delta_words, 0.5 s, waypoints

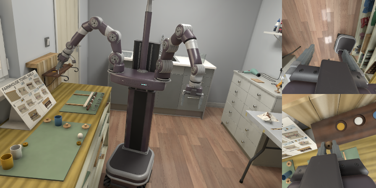R -631 470 1610, -50 86 6, 12 0 99, 23. L 358 486 1133, 0 100 0, -97 0 25, 94. Base. Camera 739, 4 37 93, 99 -10 0

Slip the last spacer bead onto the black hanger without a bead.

R down 13 tipaway 0 close 23 L right 0
